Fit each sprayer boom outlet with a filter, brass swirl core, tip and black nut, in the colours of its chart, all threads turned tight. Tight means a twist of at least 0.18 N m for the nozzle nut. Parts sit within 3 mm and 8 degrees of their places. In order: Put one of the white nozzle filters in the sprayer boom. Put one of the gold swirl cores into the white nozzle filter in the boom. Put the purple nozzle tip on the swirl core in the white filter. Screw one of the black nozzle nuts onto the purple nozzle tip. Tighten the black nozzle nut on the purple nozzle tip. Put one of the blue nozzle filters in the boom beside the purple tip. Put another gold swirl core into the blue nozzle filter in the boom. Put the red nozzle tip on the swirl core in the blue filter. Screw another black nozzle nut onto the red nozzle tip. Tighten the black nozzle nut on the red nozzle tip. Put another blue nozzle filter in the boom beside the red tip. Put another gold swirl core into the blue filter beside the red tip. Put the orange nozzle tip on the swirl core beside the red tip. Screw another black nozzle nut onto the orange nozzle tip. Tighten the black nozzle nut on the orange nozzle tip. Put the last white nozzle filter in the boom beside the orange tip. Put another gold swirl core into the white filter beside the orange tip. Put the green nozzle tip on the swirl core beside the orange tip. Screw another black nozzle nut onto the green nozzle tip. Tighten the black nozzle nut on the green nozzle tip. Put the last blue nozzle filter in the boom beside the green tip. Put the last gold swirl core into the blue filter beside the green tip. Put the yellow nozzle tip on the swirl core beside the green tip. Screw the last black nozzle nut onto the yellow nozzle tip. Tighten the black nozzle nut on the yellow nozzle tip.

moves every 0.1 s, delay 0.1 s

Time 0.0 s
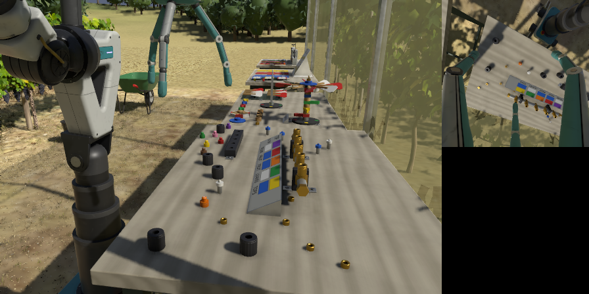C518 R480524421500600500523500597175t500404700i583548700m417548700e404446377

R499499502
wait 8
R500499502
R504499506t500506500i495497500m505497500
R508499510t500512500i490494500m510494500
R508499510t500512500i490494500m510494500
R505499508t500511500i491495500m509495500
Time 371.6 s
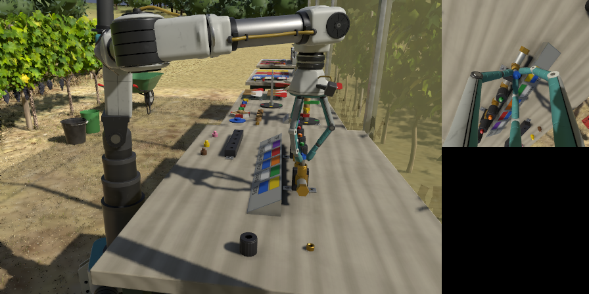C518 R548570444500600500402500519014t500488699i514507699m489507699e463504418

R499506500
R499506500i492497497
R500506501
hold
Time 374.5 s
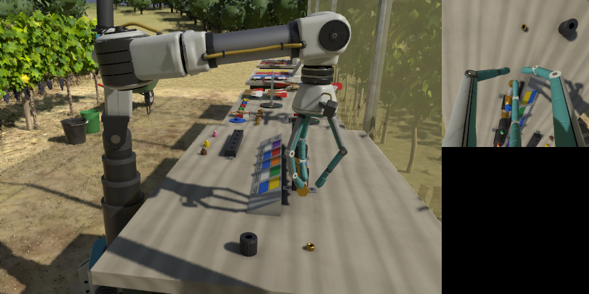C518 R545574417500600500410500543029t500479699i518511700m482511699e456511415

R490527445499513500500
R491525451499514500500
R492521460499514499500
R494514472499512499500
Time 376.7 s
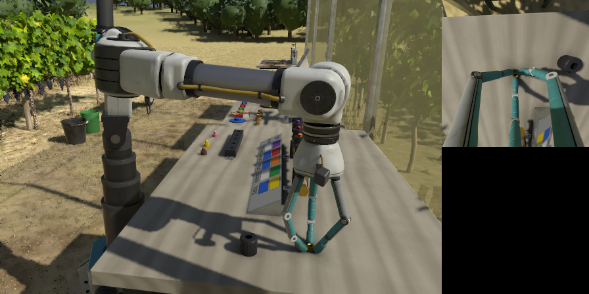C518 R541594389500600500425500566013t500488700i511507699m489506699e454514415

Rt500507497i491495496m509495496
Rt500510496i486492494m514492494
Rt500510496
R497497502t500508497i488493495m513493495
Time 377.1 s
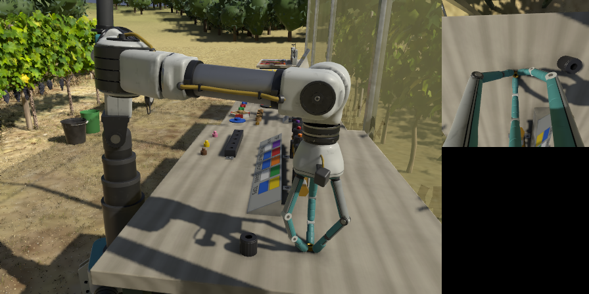C518 R541594389500600500424500566010t500490699i510506699m490506699e454514415

R497489502t500507498i489494496m512494496
R498478504500498500500t500506498i490494496m511495496
R500466514500494500500t500505498i491495496m510495496
R501460527500489500500m510496496
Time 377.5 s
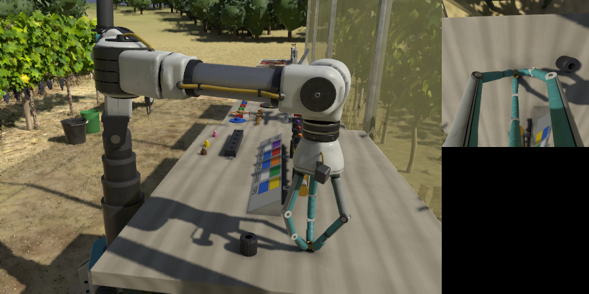C518 R541592389500600500424500565010t500490699i510506699m490506699e454514414

R503460543500484500500i491496497
R505463554500481500500m509496497
R506467562500479501500t500505499
R507469565500478501500
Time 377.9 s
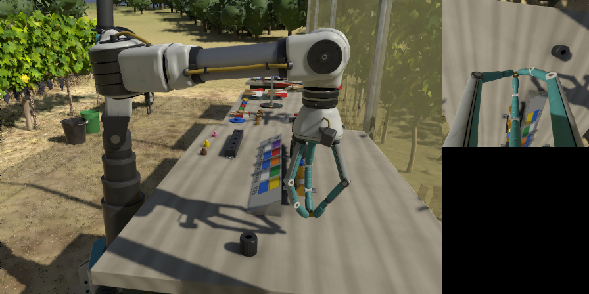C518 R543581398500600500417501555010t500490698i511506699m490506699e454514414

R506472567501478501500
R507474567501478500500
R507477567501479500500
R507479565501479500500e519482507
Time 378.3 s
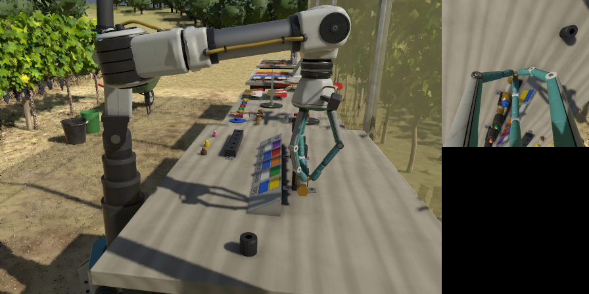C518 R546570421500600499405500531010t500490699i510506699m490506699e457509415

R505484556501478500500
R504489545501479500500
R502493528501485500500
R500495515
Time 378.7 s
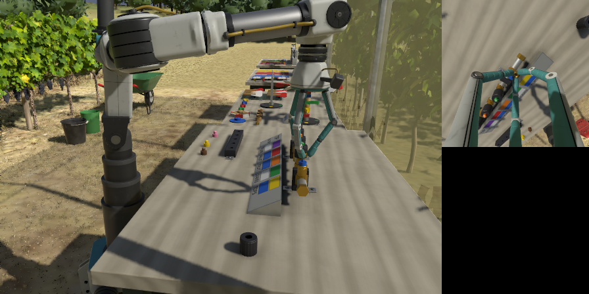C518 R548565440500600499400500507010t500490699i510506699m490506699e462503418

hold
hold
hold
R499499501
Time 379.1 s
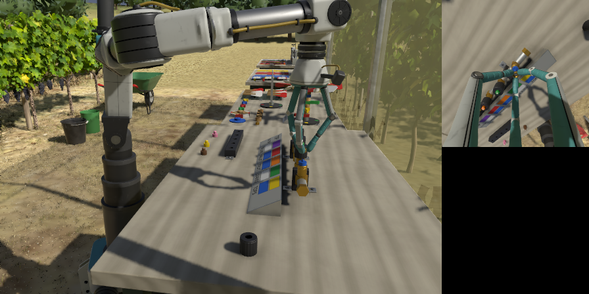C518 R548564443500600500400500500010t500490699i510506699m490506699e463502418

R499501501
R499503502
R499505502
R499505502
R499506501
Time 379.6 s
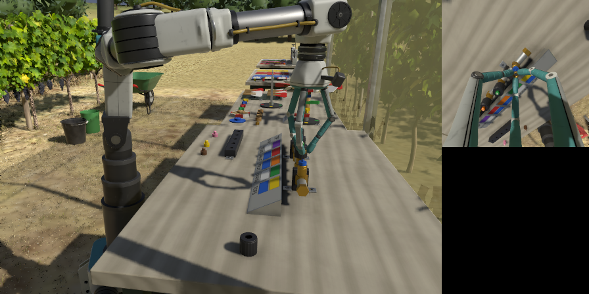C518 R549565444500600500400500500010t500490699i510506699m490506699e463502418

R499506501
R499506501
R498506501
R498506501t500504499i490497497m509496497
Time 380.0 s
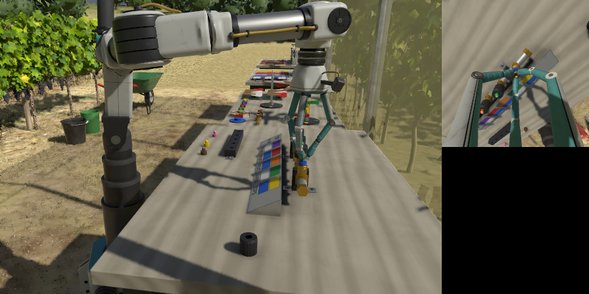C518 R549568444500600500400500500010t500490699i510506699m490506699e463503418

R498506501
R499505501
R499503501
hold
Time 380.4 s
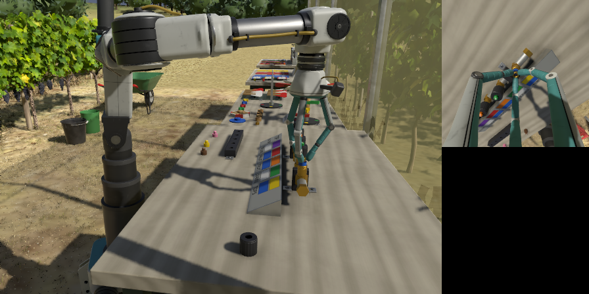C518 R549570444500600500400500500010t500489699i510507699m490506699e463503418

hold
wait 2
Ri492495497m510497497
hold
hold
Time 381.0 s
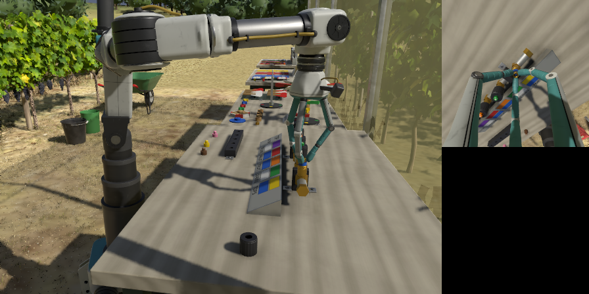C518 R549571444500600500400500500010t500489699i510507699m490506699e463503418

R499499501500499500500t500502499i495498498m505498498
Rt500501500i499500500m500499500
R499499501500498500500t500499500i500501500m499500500
Rt500498500i501501500m499501500
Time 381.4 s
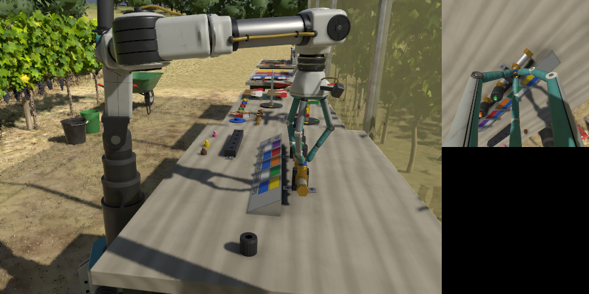C518 R549571444500600500400500499012t500489699i511507699m489506699e463503418

Rt500497500i502501500m498501500
R498499501t500497500i502501500m498502500
Rt500492500i507504500m493504500
Rt500487500i511506500m489506500
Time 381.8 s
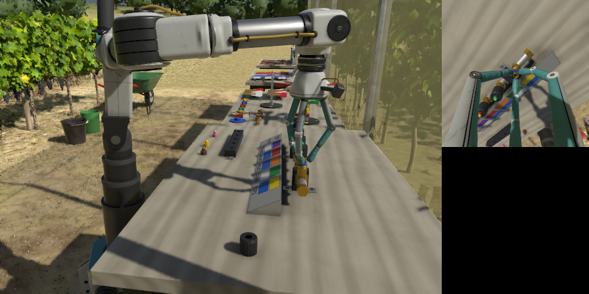C518 R549571444500600500400500498017t500486699i513508699m487508699e463503418

Ri509505500m491505500
hold
hold
R499488500500501499500
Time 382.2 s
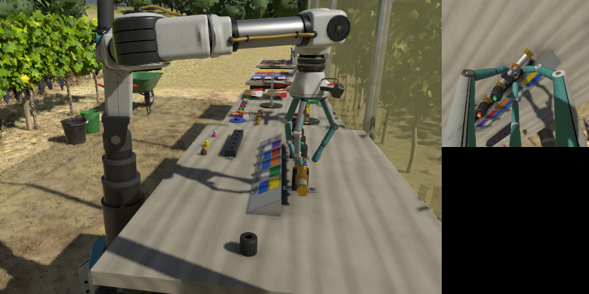C518 R549571444500600500400500498041t500473699i523514699m477513699e463503418

R497478502
R491470514499496500500
R482471528499490500500
R473479544499484500500
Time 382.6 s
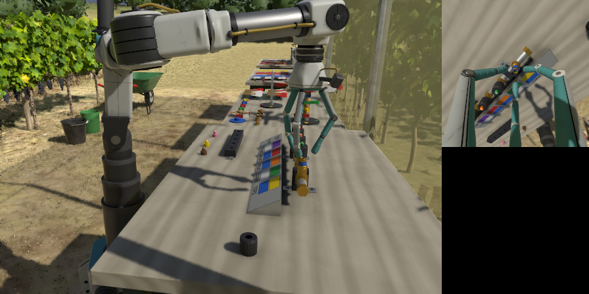C518 R548566444500600500400500498041t500473699i523514699m477513699e463503418

R466490554500481500500
R462499559500479500500
R460506561501479501500
R461509562501479501500e503502500
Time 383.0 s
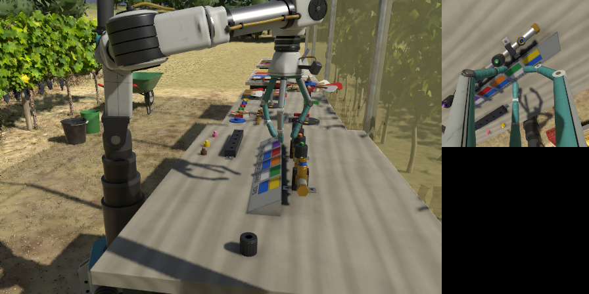C518 R537562462501600499403500475041t500473699i523514699m477513699e461503418

R461511562501478501500e506500502
R461513562501478500500
R461515562501478500500
R461515561501479500500
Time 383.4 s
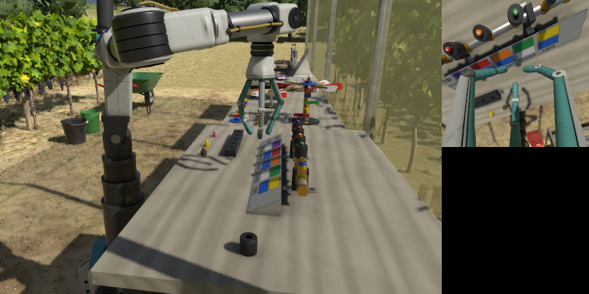C518 R525566482501600499412500452041t500473699i523514699m477513699e463502418

R461516561500479501500
R461517561500478501500e528480518
R461517561501478501500e532479523
R461518561501478500500e536480527
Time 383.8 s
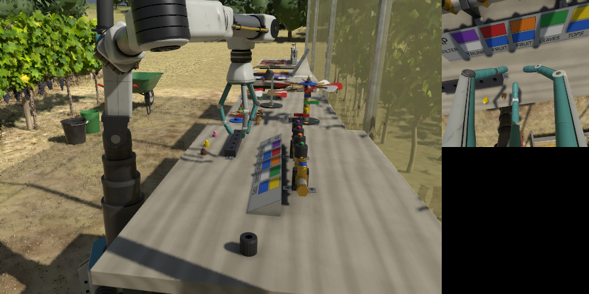C518 R513572502500600499426499432041t500473699i523514699m477513699e471494423

R462518560501478500500
R462520560501479500500
R462520561501479501500e547471554
R462520560501479501500e546469562
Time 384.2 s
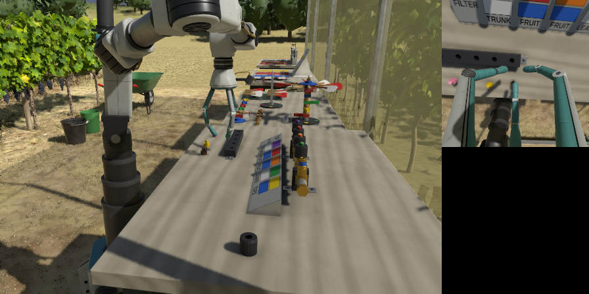C518 R502577519501600499443499418041t500473699i523514699m477513699e486485436

R463520557501478501500
R468518548501478501500
R475515538501479500500
R484509523501485500500
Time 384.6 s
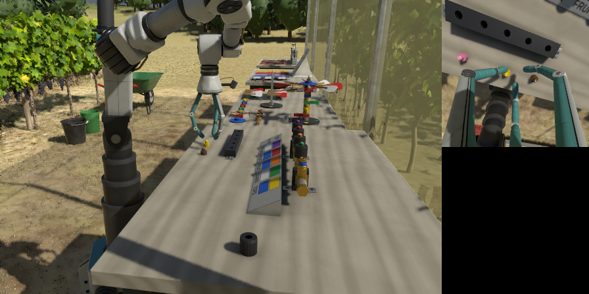C518 R491584538500600499464499407041t500473699i523514699m477513699e501475459

R491504512
hold
hold
hold
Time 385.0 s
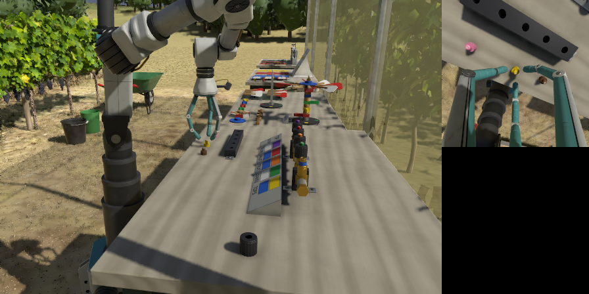C518 R487587544500600499477500403041t500473699i523514699m477513699e506474467

hold
hold
hold
R500500500
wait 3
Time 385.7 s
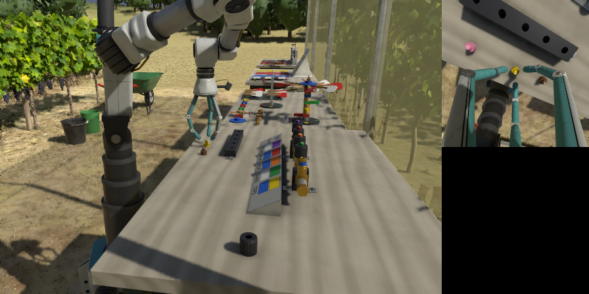C518 R487587543500600500477500403041t500473699i523514699m477513699e506475467

hold
R498511501t500504500i496497500m504497500
R498522500
R498521500t500504500i496497500m504498500
R499513501t500504500i496498500m504498500
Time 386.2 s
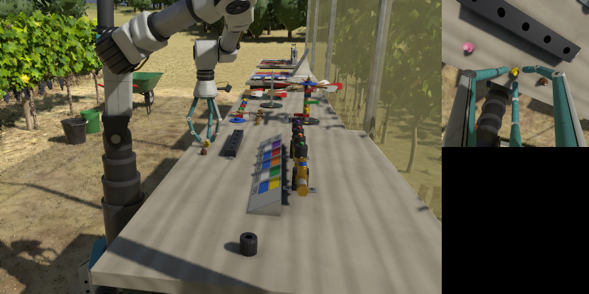C518 R487590543500600500477500403034t500476699i520512699m480511699e507476468

Rt500504500i496498500m504498500e502507496
Rt500504500i496498500m504498500
Rt500504500i496498500m504498500
Rt500504500i496498500m504498500
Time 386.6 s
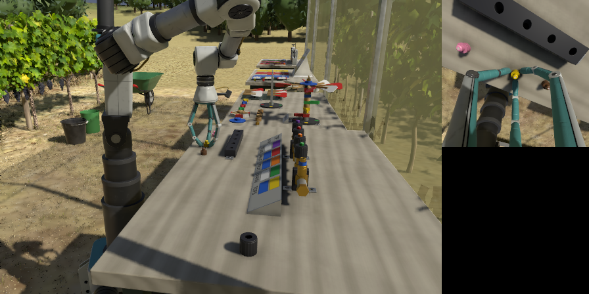C518 R487593543500600500477500403024t500481699i516509699m484509699e508478469

Rt500504500i496498500m504498500
Rt500500501i496497500m500499500
Rt500503499i496497498m504497498
Rt500507497i491495496m509494496
